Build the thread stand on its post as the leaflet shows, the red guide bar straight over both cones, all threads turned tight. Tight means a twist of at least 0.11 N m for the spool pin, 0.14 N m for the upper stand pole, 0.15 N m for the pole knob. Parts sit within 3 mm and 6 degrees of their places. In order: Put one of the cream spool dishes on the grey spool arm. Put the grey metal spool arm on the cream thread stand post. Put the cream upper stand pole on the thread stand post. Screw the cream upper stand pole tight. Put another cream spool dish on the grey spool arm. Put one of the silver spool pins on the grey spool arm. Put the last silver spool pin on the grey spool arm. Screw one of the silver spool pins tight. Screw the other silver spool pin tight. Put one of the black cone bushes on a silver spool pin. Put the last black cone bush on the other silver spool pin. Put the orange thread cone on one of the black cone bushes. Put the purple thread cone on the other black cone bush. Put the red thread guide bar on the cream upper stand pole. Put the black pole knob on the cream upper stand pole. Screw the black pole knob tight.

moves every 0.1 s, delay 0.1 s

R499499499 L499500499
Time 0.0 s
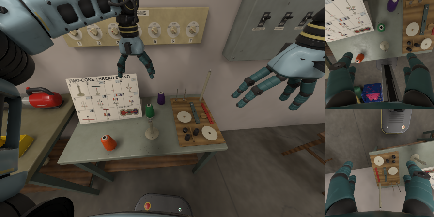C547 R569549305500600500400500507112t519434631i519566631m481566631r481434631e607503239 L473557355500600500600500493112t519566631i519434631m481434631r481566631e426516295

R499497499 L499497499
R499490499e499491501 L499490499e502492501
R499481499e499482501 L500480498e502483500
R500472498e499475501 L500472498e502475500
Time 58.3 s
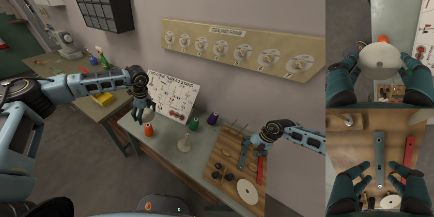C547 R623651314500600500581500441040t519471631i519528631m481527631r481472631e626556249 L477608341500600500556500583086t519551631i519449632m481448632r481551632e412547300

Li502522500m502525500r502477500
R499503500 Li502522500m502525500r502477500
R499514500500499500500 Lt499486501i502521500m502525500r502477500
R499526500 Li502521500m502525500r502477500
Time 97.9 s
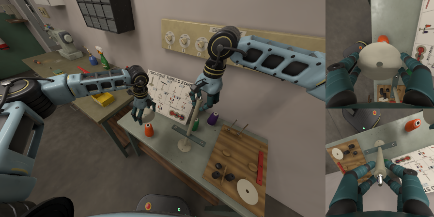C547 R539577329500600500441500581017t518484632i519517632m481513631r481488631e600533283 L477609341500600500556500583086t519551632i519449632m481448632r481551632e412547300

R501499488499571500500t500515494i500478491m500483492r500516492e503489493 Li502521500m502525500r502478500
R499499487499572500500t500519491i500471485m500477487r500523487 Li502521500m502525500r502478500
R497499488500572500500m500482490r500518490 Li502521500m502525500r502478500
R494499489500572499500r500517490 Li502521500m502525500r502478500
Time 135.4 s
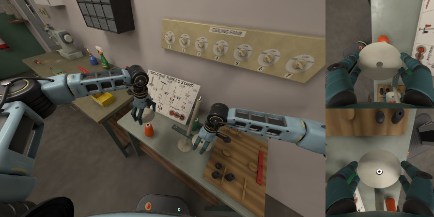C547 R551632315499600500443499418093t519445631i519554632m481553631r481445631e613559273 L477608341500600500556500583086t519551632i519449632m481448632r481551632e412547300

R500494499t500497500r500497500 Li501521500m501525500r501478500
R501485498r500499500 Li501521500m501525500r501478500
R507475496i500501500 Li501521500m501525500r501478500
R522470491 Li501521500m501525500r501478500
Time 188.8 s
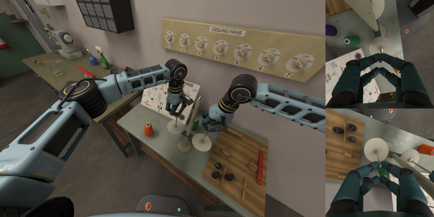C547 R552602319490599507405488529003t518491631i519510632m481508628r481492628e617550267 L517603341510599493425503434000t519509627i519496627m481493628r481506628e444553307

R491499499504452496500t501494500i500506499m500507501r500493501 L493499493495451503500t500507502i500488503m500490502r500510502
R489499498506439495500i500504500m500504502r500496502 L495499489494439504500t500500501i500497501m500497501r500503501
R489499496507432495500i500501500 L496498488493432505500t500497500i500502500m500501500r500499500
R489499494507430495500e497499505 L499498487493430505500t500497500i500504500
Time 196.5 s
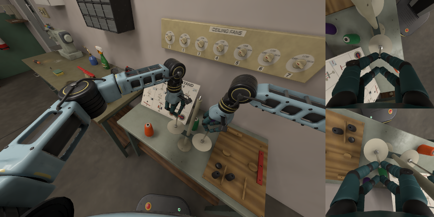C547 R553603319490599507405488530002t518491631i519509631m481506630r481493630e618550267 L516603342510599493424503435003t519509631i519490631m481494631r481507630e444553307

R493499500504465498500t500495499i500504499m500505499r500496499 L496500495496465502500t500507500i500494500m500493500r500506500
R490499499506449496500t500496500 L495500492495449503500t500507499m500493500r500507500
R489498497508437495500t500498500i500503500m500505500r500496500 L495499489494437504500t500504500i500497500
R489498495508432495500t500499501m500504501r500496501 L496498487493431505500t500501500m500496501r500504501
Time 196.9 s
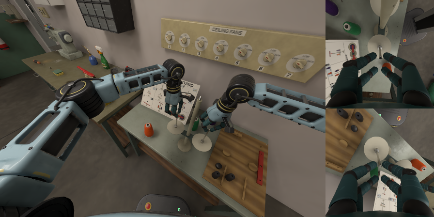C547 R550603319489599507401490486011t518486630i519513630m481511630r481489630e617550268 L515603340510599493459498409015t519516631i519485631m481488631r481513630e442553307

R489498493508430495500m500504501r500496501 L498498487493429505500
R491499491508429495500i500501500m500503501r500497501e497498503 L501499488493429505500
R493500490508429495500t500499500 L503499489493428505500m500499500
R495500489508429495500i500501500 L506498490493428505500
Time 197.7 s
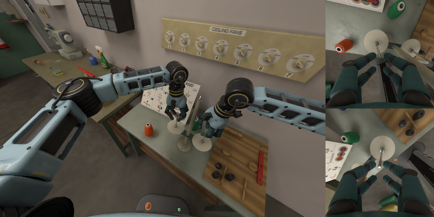C547 R547602314489599508525510404015t518484631i519515631m481515631r481485631e617550268 L517602334510599493595489472015t519516631i519485631m481484631r481516631e441551307

R506501490508429495500 L510498500493428505500
R507500491508429495500 L510499502493428505500
R509501493508430495500 L509499505493429505500
R510501496508429495500 L507499507493429505500
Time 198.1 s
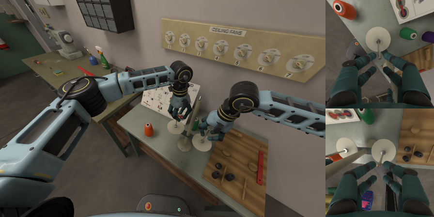C547 R549603311489599507589513455015t518484631i519515631m481515631r481485631e619551265 L521602334510599493584496554015t519516631i519485631m481484631r481516631e445550307

R510501499508429495500 L505499508493429505500
R510500501507429495500e503499494 L503500509494428505500e507499498
R509500503507429495500e502498496 L501500510494428505500e508496499
R508499505507429495500e501498498 L499500511493428505500e508494499
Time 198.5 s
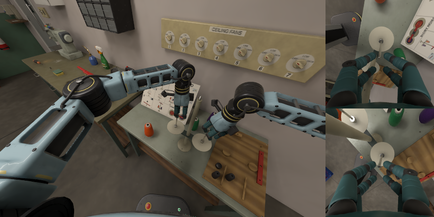C547 R553603311489599507592508537015t518484631i519515631m481515631r481485631e621551262 L523602338510599493515506599015t519516631i519485631m481484631r481516631e449549307

R507499507508429495500 L497500510493429505500e506494499
R506500508508429495500 L494501509493429505500e503497500
R503499509508429495500 L491501508493429505500
R501499510508429495500 L489501506493428505500
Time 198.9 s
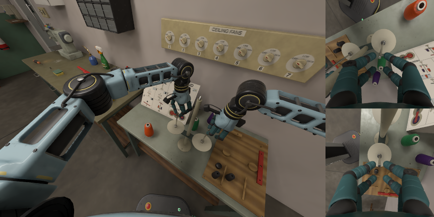C547 R555604313489599506534498594015t518484631i519515631m481515631r481485631e621551262 L522603341510599493436512576015t519516631i519485631m481484631r481516631e450548307

R498498511508429495500 L488500504493428505500
R496498510507429495500 L488500501493428505500
R495498508506442496500 L490500500494441504500
R496499504504464497500 L493500499496464503500
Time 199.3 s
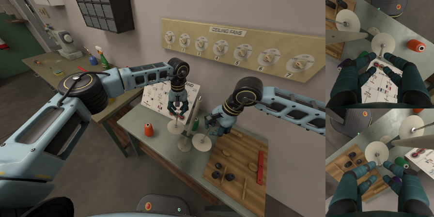C547 R555603317490599506453490587015t518484631i519515631m481515631r481485631e620552264 L519603343510599493401510501015t519516631i519485631m481484631r481516631e448547307

hold
hold
hold
hold
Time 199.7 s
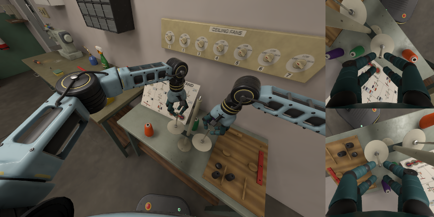C547 R555603318490599507435489575015t518484631i519515631m481515631r481485631e619552265 L518603343510599493402508480015t519516631i519485631m481484631r481516631e447546307

Rt500504500i500496500m500496500r500504500 Lt500495500i500505500m500505500r500494500
hold
Rt500504500i500496500m500496500r500504500 Lt500495500i500505500m500505500r500494500
Rt500504500i500496500m500496500r500504500 Lt500495500i500505500m500505500r500494500
Rt500504500i500496500m500496500r500504500 Lt500497500i500505500m500505500r500494500
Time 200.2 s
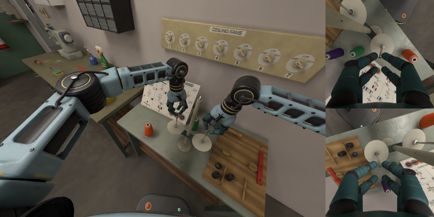C547 R555603318490599507435489575008t518488631i519512631m481512631r481488631e619552265 L518603343510599493402508480007t519511631i519489631m481488631r481511631e447546307

Rt500504500i500496500m500496500r500504500 Lt500500499i500505500m500505500
Rt500499500i500501500m500496500r500504500 Lt500498499i500502499m500501499r500498499
Ri500501500m500496500r500504500 Lt500491497i500511495m500509496r500490495
Rt500504498i500494497m500496498r500504498 Lt500485494i500519490m500518490r500481489
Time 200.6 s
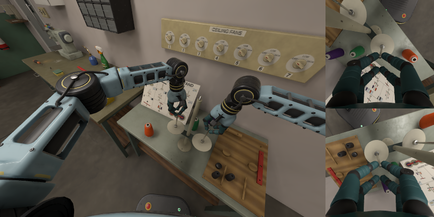C547 R555603318490599507435489575005t518490631i519511631m481508631r481493631e619552265 L518603343510599493402508480004t519511631i519491632m481492631r481506632e447546307

Rt500511495i500484493m500487493r500513493 Lt500481491i500525485m500524486r500476485
Rt500517492i500476487m500479487r500521487
Rt500517491i500475486m500478486r500522486 Li500525485
R499499498500504500500t500516492 L500499499501503499500
R501499495498522502500m500479487r500521487e502497498 L503499499503522498500
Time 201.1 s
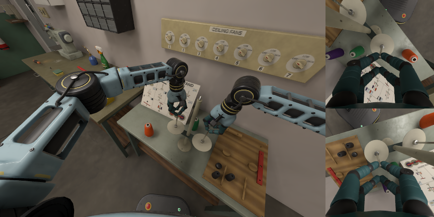C547 R555603318490599507435489575000t518492630i519508630m481505630r481495630e619552265 L518603343510599493402508480000t519508631i519492631m481494630r481504630e447546307

R502500492496544503500e502498495 L506499499505544496500
R502500490494560504500e503498493 L509498497506561495500
R501500488493567504500e504499493 L509498495507567495500
R498500488493569505500 L509498493507569495500
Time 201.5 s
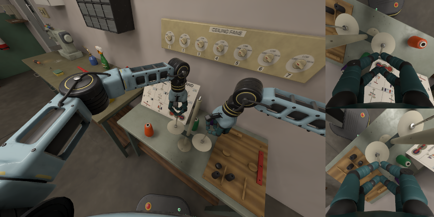C547 R556604316490599507480491598000t518492630i519508630m481505630r481495630e620551263 L520603343510599493406512530000t519508631i519492631m481494630r481504630e448547307

R496500488493569505500 L507498492507569495500
R494499489493569505500 L506498490507569494500
R492499490493569504500 L504498489507569494500
R491499492493569504500 L501499488507569495500
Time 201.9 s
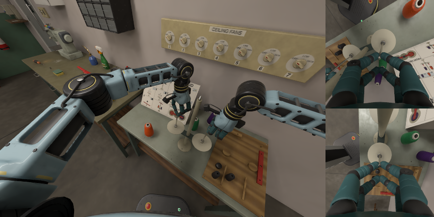C547 R555604312490599507558500582000t518492630i519508630m481505630r481495630e621551262 L523603340510599493459511590000t519508631i519492631m481494630r481504630e450548307

R489499494493569504500 L499499488507569495500
R489499496493569505500e497496506 L497499488507569495500e497502501
R488498498493569505500 L495499489506570495500
R488498500493569505500 L492499490506569495500
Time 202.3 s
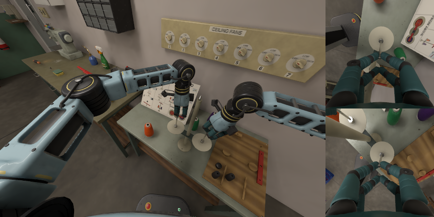C547 R552603310490599507599509513000t518492630i519508630m481505630r481495630e620551263 L523602336510599493538503592000t519508631i519492631m481494630r481504630e449548307

R488498502493569504500 L491500492507569495500
R489498505493569504500 L489500494507569495500
R491498506493569504500 L488500496507570495500
R493498508494569505500 L488500498506570495500
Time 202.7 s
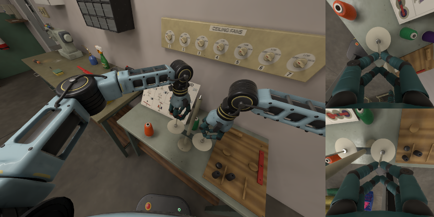C547 R548602311490599506576512437000t518492630i519508630m481505630r481495630e618550266 L520602334509599493594494535000t519508631i519492631m481494630r481504630e445549307

R495498509494569504500e494497509 L488501500506569495500
R497498510493569504500i499477487e495497508 L489501502507569495500
R499499510493569505500e496498506 L490501504507569495500
R502499510493569505500e497499504 L491501506507569495500
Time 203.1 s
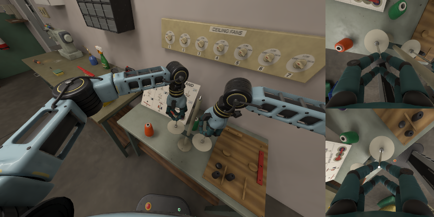C547 R547603314490599507505507400000t518492630i519508630m481505630r481495630e617550269 L517603334509599493588489454000t519509631i519493631m481494630r481504630e442551307

R504499509493569504500e498499503 L493501508506569495500
R506499508493569504500e498499502 L495500509506570495500
R508499507493569504500e500500500 L497500510507570495500
R509500505493569504500e503501497 L499500510507570495500
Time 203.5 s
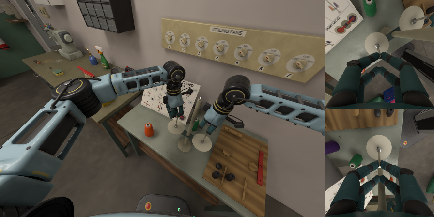C547 R548602318490599507431498428000t518492630i519508630m481505630r481495630e616550270 L514603337509599493526491404000t519509631i519493631m481494630r481504630e440551307

R510500503493569504500e503501496 L501500510507569495500
R511500500493569504500e504499494 L503500509507569495500
R510500498494565504500 L505499508507565495500
R507500497496546503500i499476486 L504499505505547496500
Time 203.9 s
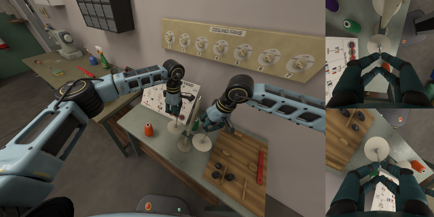C547 R551603319490599507401490502000t518492630i519508630m481505630r481495630e617550269 L515604341510599493447499415000t519508631i519493631m481494630r481504630e442552307

R503499497498524502500i499476486
R500499498i499476486
Ri498476486
Ri498476486
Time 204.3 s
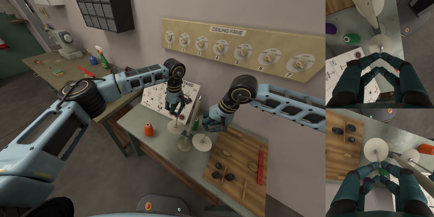C547 R553603319490599507406488532000t518492630i519508630m481505630r481495630e618550267 L516603342510599493423504436000t519509631i519493631m481494630r481504630e443553307

Ri498476486
R499499499500499500500t501508496i499487494m500489494r500511494 L499499499500499500500t500491496i501513494m500512494r500488494
R499499499500497500500t500501500i500501500m500499500r500499500 L498499498500497500500t499500500i500499500m500499500r500499500
R497499499501490499500t500498500i500502500m500502500r500498500 L498499497499490500500t500502500i500498500m500498500r500502500
R495499499502480498500t500496500i500504500m500504500r500496500 L496499496498480501500t500504500i500496500m500496500r500504500
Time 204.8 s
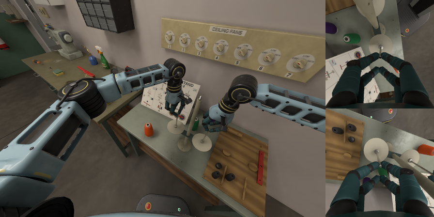C547 R553603319490599507405488530002t518492630i519510631m481506630r481493630e618550267 L516603342510599494425503434003t519510631i519491631m481492631r481505631e443553307

R493498499504466497500t500494500i500505500m500507500r500494500 L495500495497466502500t500507500i500494500m500494500r500509500
R491498499505451496500t501493501i500505500m500507501r500494501 L494500492495451503500i500494500m500494500
R490498498506440496500t501496501i500503500m500506501r500494501 L495499490494440504500t500503500i500496500r500507500
R489499496507434496500e496500506 L496499488493434505500
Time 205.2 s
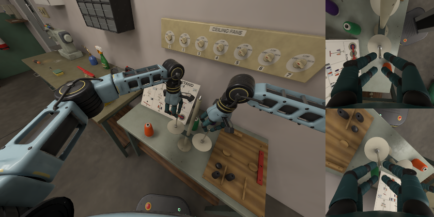C547 R551602319490599507401491487014t518485631i519515631m481512630r481488630e617550268 L514603340510599494459499409015t519516631i519485631m481487631r481512631e441552307

R489499494507433496500e497498504 L499499488493433505500r500502500
R490499492507433495500e499499503 L501499488493432505500m500499500
R492499490507433495500m500501500r500499500e498499502 L503498489493432504500
R494499489507432495500e500499500 L504497490494432504500
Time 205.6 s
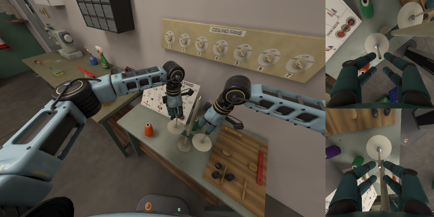C547 R547603317490599507440500420015t519484631i519515631m481515631r481485631e616550270 L515604336510599493537490407016t519516631i519485631m481485631r481515631e440552307

R497500488507432495500 L506498491494433505500
R499500488507432495500 L508498493493433505500
R501500488507433496500 L509498495493432505500
R503501489507433496500 L510498497493432504500
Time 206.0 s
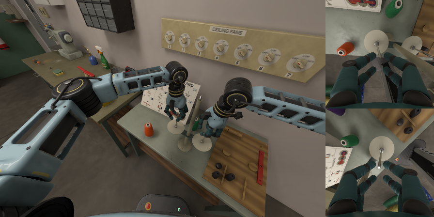C547 R547602314490599507516509402015t519484631i519515631m481515631r481485631e617550269 L517603334509599493592489463016t519516631i519485631m481485631r481515631e441551307

R505501490507433496500 L510498499494432504500
R506501491507432495500e505499491 L509499501494433505500
R507500493507432495500 L509499503493433505500
R509500495507432495500 L507499505493432505500
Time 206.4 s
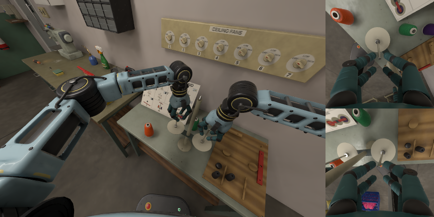C547 R549603311490599507582513444015t519484631i519515631m481515631r481484631e619551266 L521602334510599493591494541016t519516631i519485631m481485631r481515631e444550307

R510501497507432495500 L506499507494432505500
R510501499507432495500 L504499508494432505500
R509500501507432496500 L503499508494433505500
R509500503507433496500e501500495 L501500509494433504500
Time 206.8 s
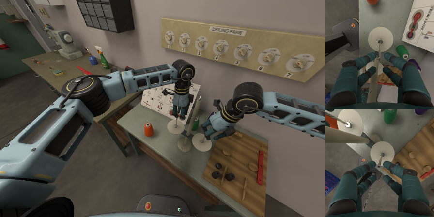C547 R552603310490599507597509521015t519484631i519515631m481515631r481484631e620551263 L523602337509599493533504594016t519516631i519485631m481485631r481515631e448549307

R508500505507433496500e501498497 L498500510494432504500
R506500506507432495500 L496501510494432504500
R505499508507432495500 L494501509493432505500
R503499509507432495500 L493501507493433505500
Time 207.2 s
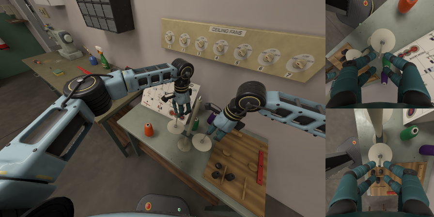C547 R555604312489599507553500585015t519484631i519515631m481515631r481484631e621551261 L523603340510599493455511589016t519516631i519485631m481485631r481515631e450549307

R501498510507432495500 L491500506493433505500
R499498510507433496500 L489500504494433505500
R497498508506445496500e496498507 L490500502495444504500e495498501
R498499504504466498500 L493500500497465502500e497498501
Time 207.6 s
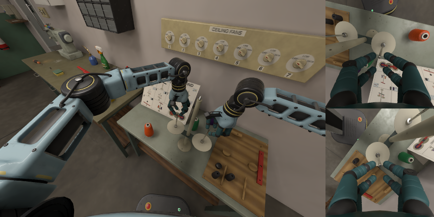C547 R556603316490599506476491597015t519484631i519515631m481515631r481484631e620552263 L520603343510599493405512529016t519516631i519485631m481485631r481515631e449548307

R498499501
hold
hold
hold
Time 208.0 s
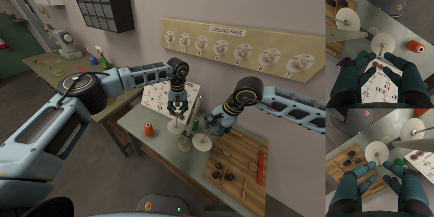C547 R555603317489599506456490589015t519484631i519515631m481515631r481484631e620551264 L519603343510599493401511508016t519516631i519485631m481485631r481515631e447547307

Rt500505500i500495500m500496500r500505500 Lt500495500i500505500m500504500r500496500
hold
Rt500505500m500496500 Lt500495500i500505500m500504500r500496500
Rt500505500i500495500m500496500r500505500 Lt500494500i500506500m500504500r500496500
Rt500505500i500495500m500496500r500505500 Lt500495500i500505500m500504500r500496500
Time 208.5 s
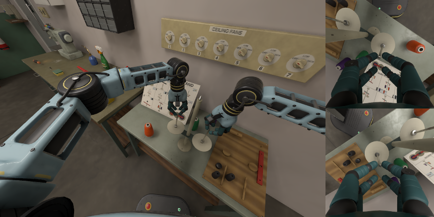C547 R555603317490599506457490589006t519489631i519511631m481512631r481489631e620551264 L519603343510599493401511508007t519511631i519489631m481488631r481512631e447547307

Rt500503500i500499500m500496500r500505500 Lt500499500i500503500m500504501r500496501
Rt500500499m500495500r500505500 Li500500499m500504500r500496500
Ri500500499 Lm500505500r500495500
Rt500504499i500494498m500497499r500503499 Lt500494498i500507497m500504498r500496498
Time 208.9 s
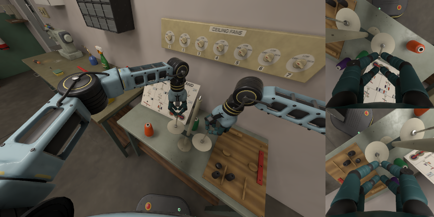C547 R555603317489599506457490590004t519491632i519511632m481508631r481493631e620551264 L519603343510599493401511508004t519510632i519490632m481492631r481508631e447547307

Rt500509497i500487495m500491495r500510495 Lt500490496i500514495m500510495r500490495
Rt500513495i500482492m500485492r500516491 Lt500486494i500520491m500516491r500484491
Rt500514494i500481491m500484491r500517491 Li500520490
R499500498500503500500r500516491 L500499499500504500500
R500500495498523501500 L503499498502523498500
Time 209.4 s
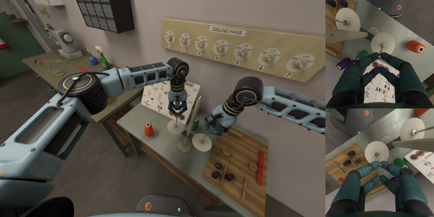C547 R555603317490599506457490590000t519492631i519509631m481506630r481495631e620551264 L519603343510599493401511509000t519508631i519492631m481494630r481505630e447547307

R500500492495545502500 L506499497505546497500
R499500489493562503500t500512494 L508498494507562495500
R498500488493569504500 L508498492507569495500
R496500489493571504500 L507498491507570495500
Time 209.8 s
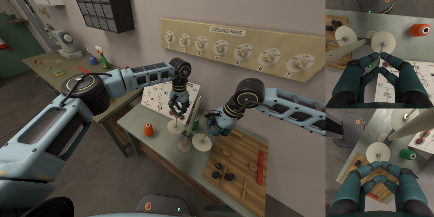C547 R556603314490599506507495600000t518493631i519509631m481506630r481495630e620551263 L521603342510599493419512557000t519508631i519492631m481494630r481505630e449548307

R494500489493571505500e500499498 L505498489507571495500
R491500491493571505500e499497500 L503498488507571495500
R490499493493571505500 L500499488507571495500
R489499495492571504500 L498499488507571495500
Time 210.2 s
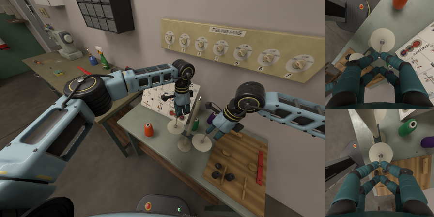C547 R554604311490599507579504561000t518492631i519509631m481506630r481495630e621551262 L523603339510599493490508599000t519508631i519492631m481494630r481505630e450549307

R488499497492571504500 L496499489507570495500
R488499499492571504500 L493500490507570495500
R488499502493571504500e493498511 L491500491507571495500
R489498504493571505500e494497510 L490500493507571495500
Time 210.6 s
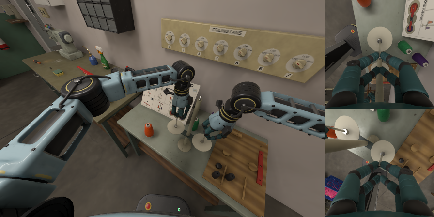C547 R550603310490599506598511482000t518492631i519508631m481506630r481495630e620551264 L522603335510599493567498574000t519508631i519492631m481494630r481505630e448550307

R490498506493571505500e494497510 L489500495507571495500
R492498508493571505500e495499509 L488501497506571495500
R494499509493571504500e495499509 L488501499506571495500
R496499510493571504500e494499509 L489501502507571495500
